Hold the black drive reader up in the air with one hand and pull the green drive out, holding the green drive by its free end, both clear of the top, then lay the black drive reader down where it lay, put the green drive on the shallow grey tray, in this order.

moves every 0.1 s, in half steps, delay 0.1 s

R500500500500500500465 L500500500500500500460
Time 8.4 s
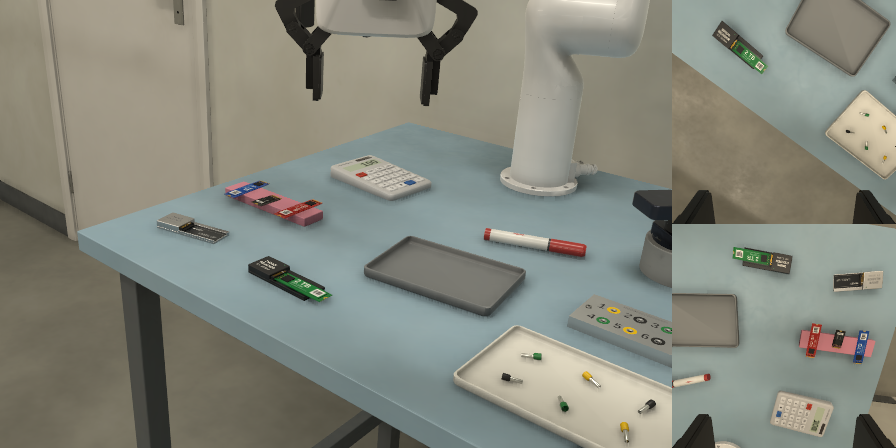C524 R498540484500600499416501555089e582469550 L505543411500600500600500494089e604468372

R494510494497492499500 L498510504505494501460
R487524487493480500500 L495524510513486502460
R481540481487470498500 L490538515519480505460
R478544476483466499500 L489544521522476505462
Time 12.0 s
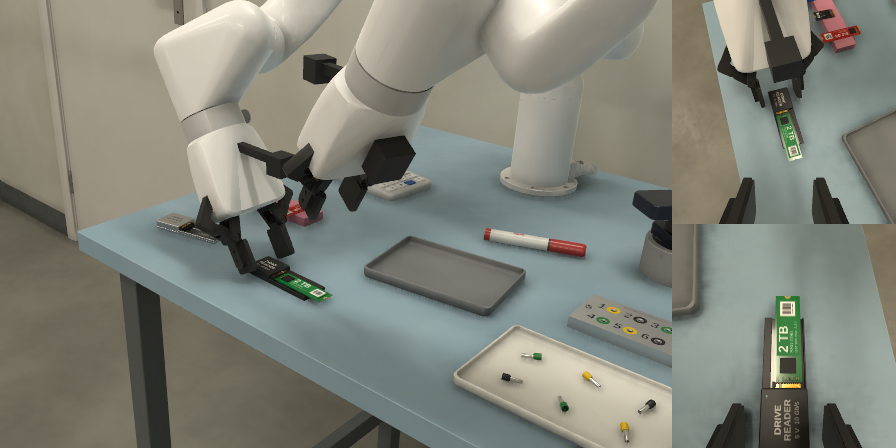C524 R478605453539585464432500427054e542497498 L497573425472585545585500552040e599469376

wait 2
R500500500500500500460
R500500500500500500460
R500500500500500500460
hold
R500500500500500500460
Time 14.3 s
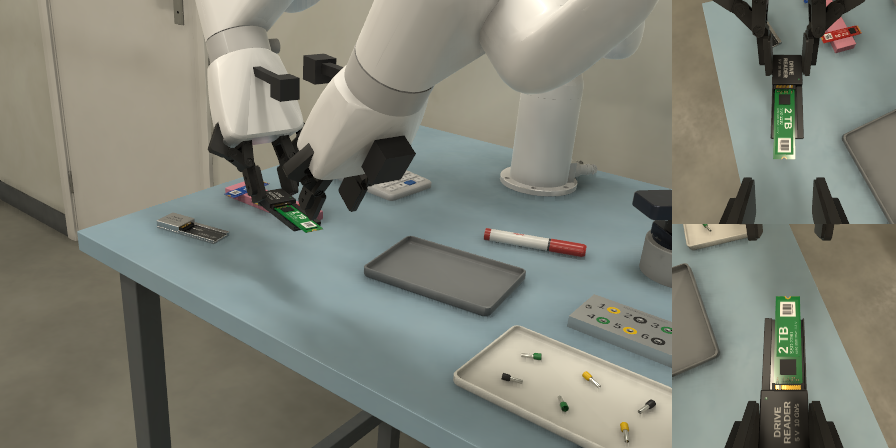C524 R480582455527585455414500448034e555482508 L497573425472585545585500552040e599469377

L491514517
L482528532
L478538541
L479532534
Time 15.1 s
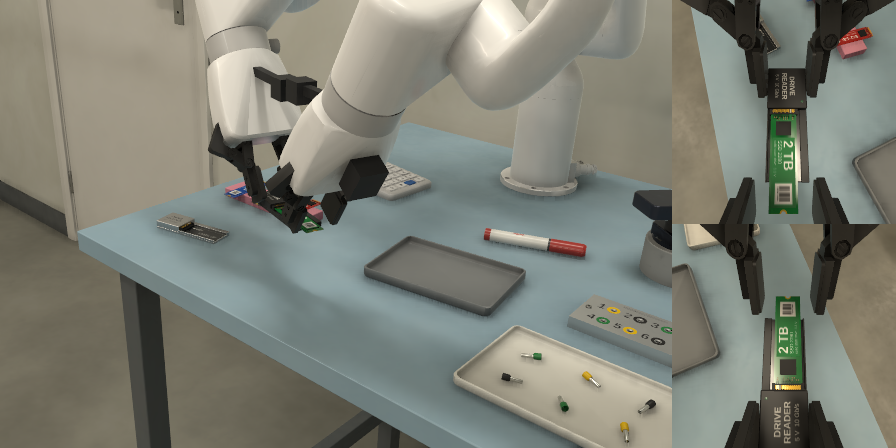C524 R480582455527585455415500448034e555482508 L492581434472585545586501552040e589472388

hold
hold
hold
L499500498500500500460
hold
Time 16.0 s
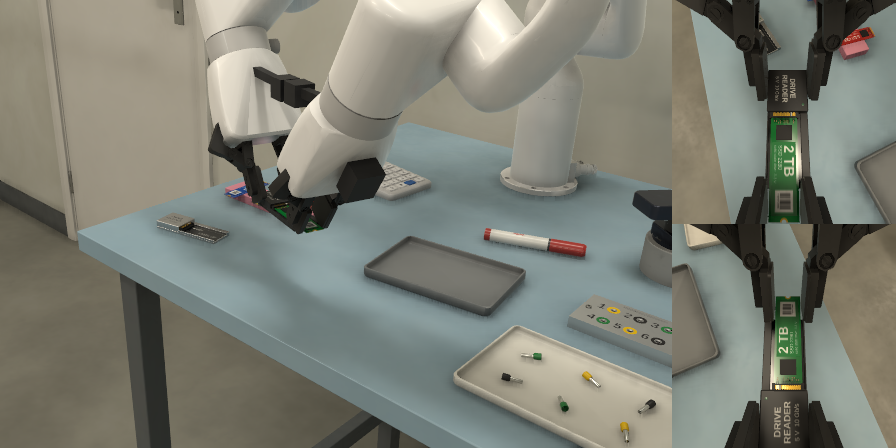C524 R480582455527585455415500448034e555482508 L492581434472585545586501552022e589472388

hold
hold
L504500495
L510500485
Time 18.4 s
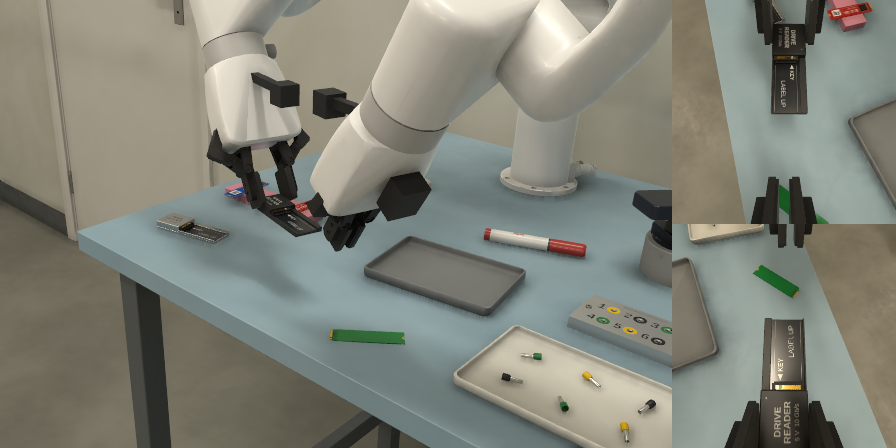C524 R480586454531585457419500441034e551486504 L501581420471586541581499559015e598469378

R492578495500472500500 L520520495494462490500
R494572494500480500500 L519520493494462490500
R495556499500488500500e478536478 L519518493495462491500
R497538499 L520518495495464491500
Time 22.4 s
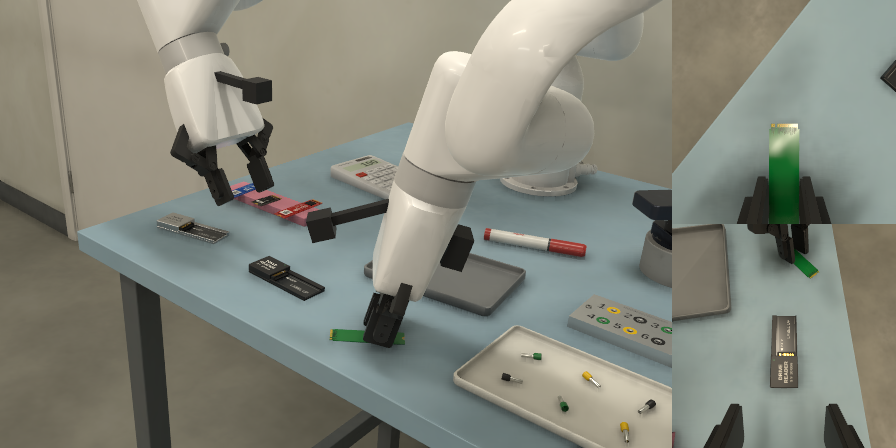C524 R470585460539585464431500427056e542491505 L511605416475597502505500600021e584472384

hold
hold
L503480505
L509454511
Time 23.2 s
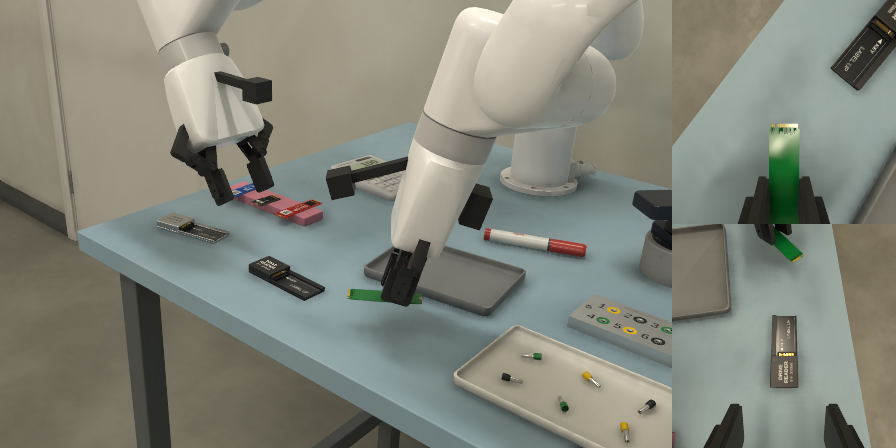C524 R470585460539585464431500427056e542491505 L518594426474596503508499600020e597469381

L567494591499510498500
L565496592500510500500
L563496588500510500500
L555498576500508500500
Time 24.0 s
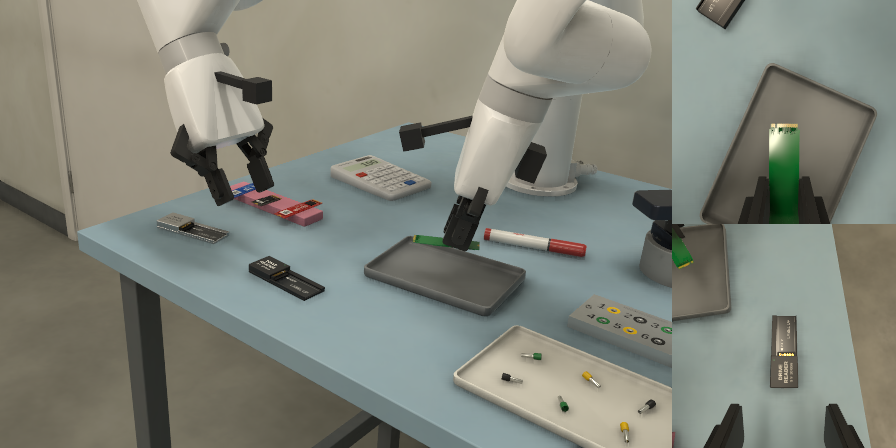C524 R470585460539585464431500427056e542491505 L536593450475597505518499598020e599469385

hold
L499522498
L496542498
L497552495
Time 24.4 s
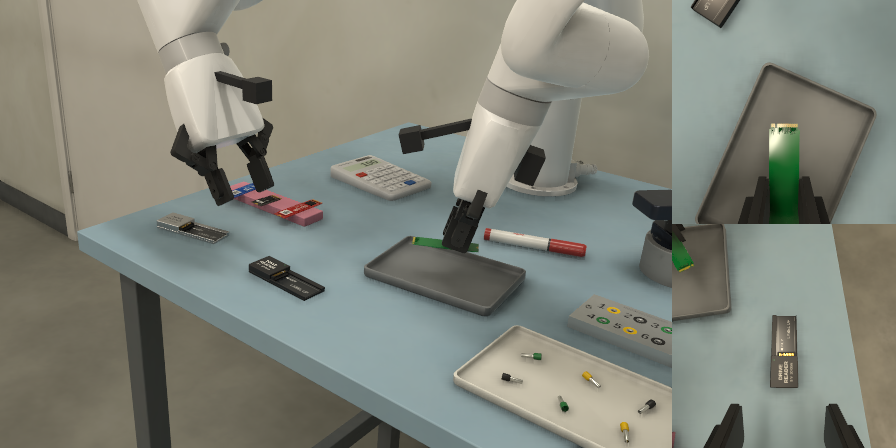C524 R470585460539585464431500427056e542491505 L536597450475597505518500598020e595470387

L496542500500500500500
L499532498
L500522500
hold
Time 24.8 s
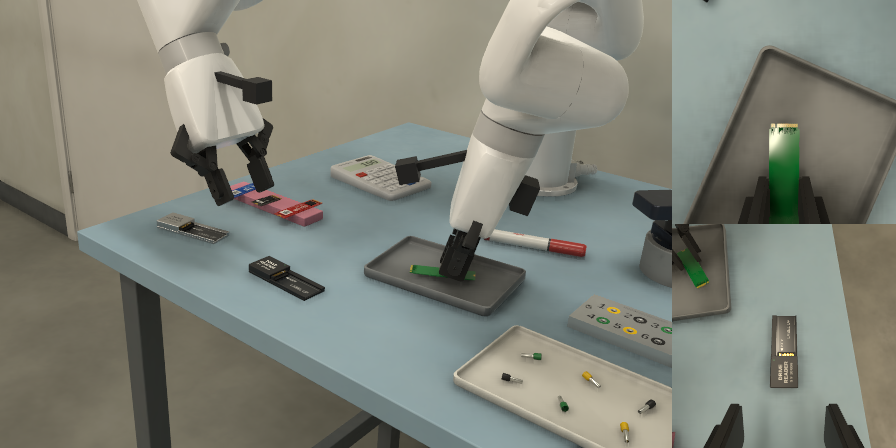C524 R470585460539585464431500427056e542491505 L535604450475597505517500598020e589472390

hold
L500500500
hold
hold
L499500498500500500526
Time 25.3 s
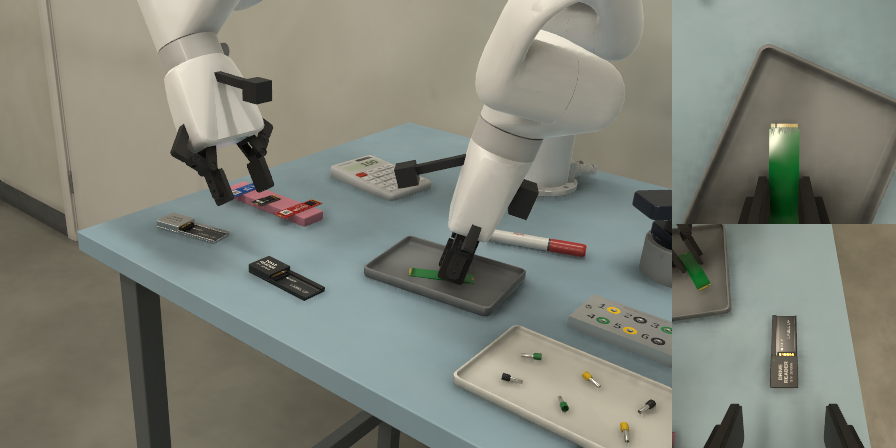C524 R470585460539585464431500427056e542491505 L535604450475597505518500598020e589472391

hold
hold
hold
hold
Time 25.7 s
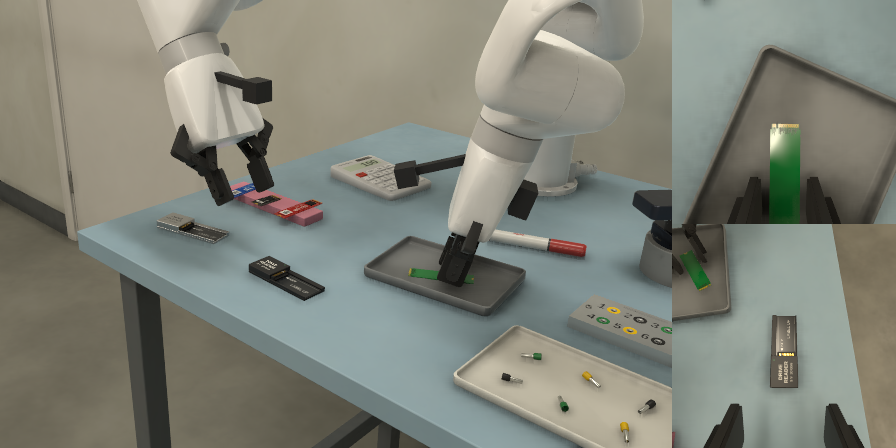C524 R470585460539585464431500427056e542491505 L535604450475597505518500598045e589472390

hold
hold
hold
L504486500
L513462499
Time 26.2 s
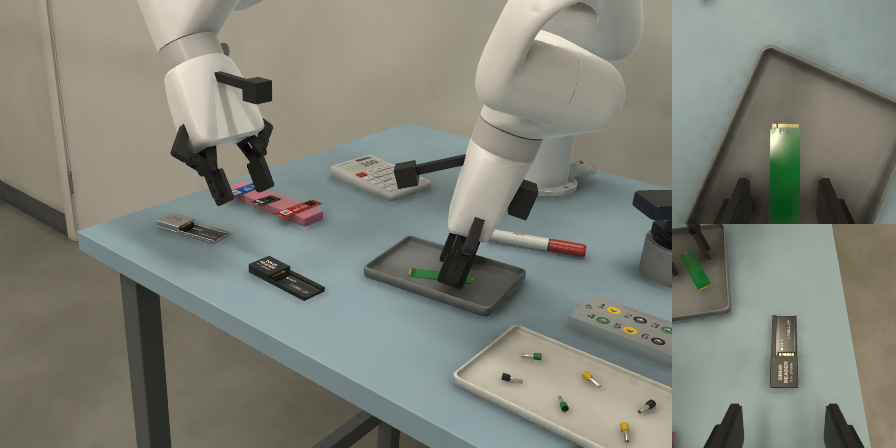C524 R470585460539585464431500427056e542491505 L535604450475597505518500598047e589472390

L522438498
L532428495
L537430492
L541434494e576494445
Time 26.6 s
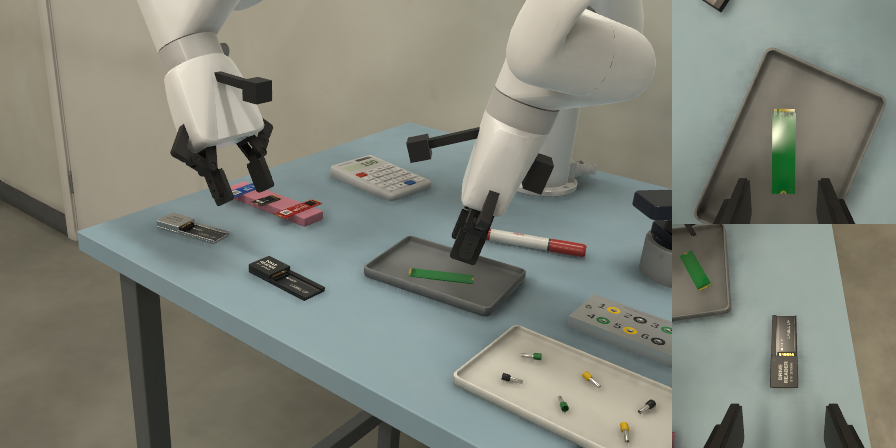C524 R470585460539585464431500427056e542491505 L540592449475597505518500598047e605468381

L532452495
hold
L502494499
hold
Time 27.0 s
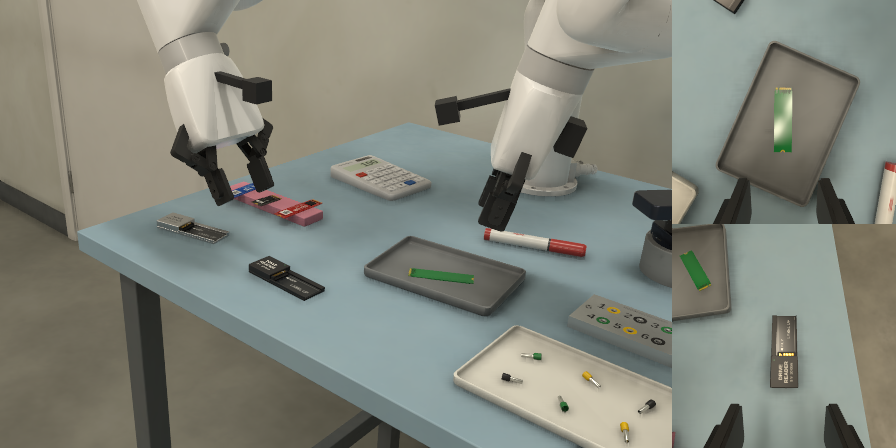C524 R470585460539585464431500427056e542491505 L545584448475597505518500598047e612468376

hold
L500500500
hold
hold
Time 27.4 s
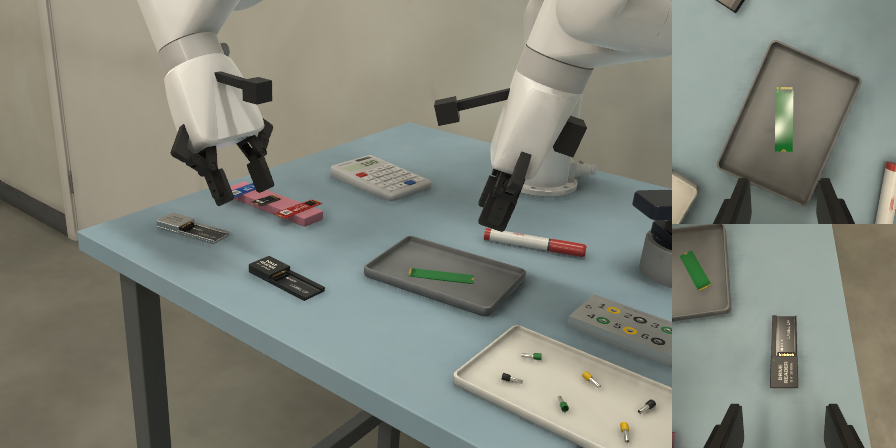C524 R470585460539585464431500427056e542491505 L545584448475597505518500598047e612468376

hold
hold
hold
hold
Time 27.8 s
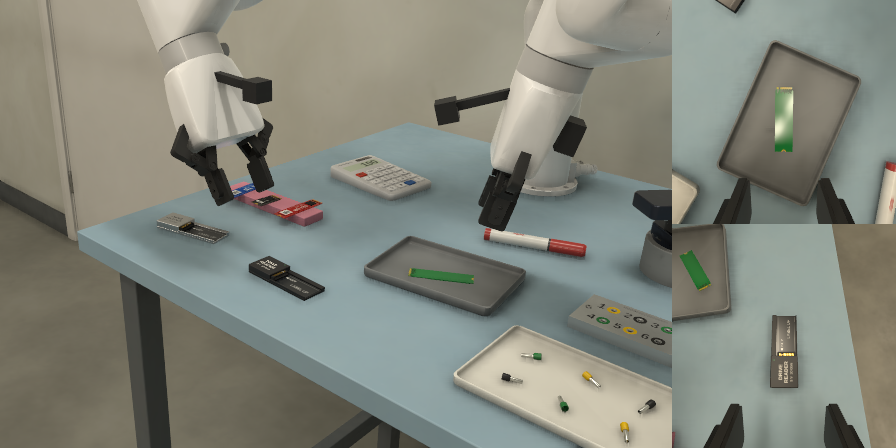C524 R470585460539585464431500427056e542491505 L545584448475597505518500598047e612468376

hold
hold
hold
hold
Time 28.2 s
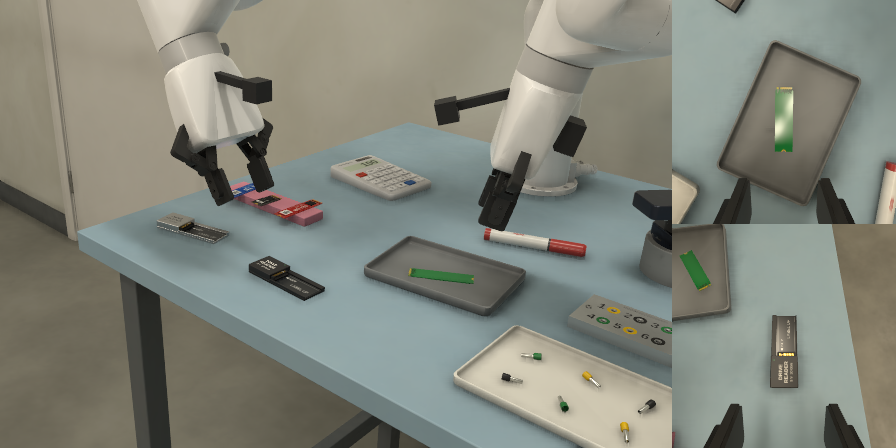C524 R470585460539585464431500427056e542491505 L545584448475597505518500598047e612468376

done
